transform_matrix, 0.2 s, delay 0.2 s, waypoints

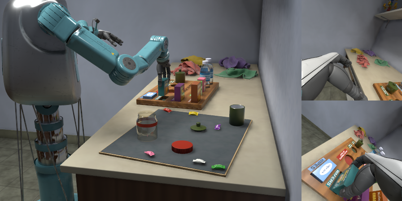R 542 -36 106, -2 -1 -100, 63 78 -2, 68, tips 14 3 125, 24 86 126, 6 86 125. L 429 430 246, 71 -41 -57, -50 -86 0, 96, tips 15 12 123, 21 -106 124, 4 -106 125. Base. Camera 4 -1550 484, 29 92 -28, 95 -30 -2
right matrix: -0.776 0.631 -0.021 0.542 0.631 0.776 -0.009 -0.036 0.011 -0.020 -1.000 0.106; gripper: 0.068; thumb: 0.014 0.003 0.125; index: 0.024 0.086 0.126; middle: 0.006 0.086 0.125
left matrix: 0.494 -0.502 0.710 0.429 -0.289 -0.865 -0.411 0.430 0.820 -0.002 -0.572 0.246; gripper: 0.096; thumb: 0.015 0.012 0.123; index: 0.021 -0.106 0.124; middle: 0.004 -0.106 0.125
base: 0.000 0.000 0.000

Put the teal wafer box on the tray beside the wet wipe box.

right matrix: -0.780 0.625 -0.019 0.546 0.626 0.780 -0.005 -0.031 0.011 -0.016 -1.000 0.094; gripper: 0.053; thumb: 0.014 0.013 0.125; index: 0.023 0.080 0.126; middle: 0.007 0.083 0.125
left matrix: 0.499 -0.504 0.706 0.429 -0.292 -0.864 -0.410 0.430 0.816 -0.002 -0.578 0.247
base: 0.000 0.000 -0.001
